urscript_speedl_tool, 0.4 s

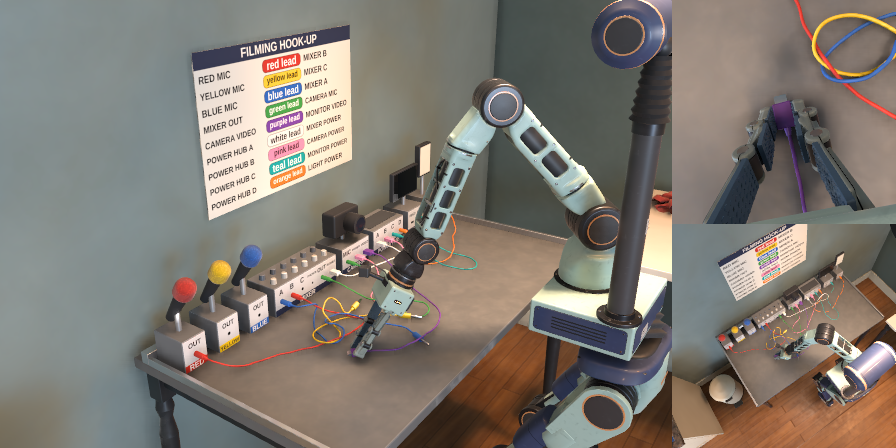R 34 874 1353, -50 86 -9, -18 0 98, 20. Base. Camera 899, -1 39 92, 100 3 0

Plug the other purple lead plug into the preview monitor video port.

speedl(in_tool([0.022, 0.075, -0.121, -0.08, -0.03, 0.07]), a=5)
rq_move(255)
set_base([0.000, 0.000, 0.000])
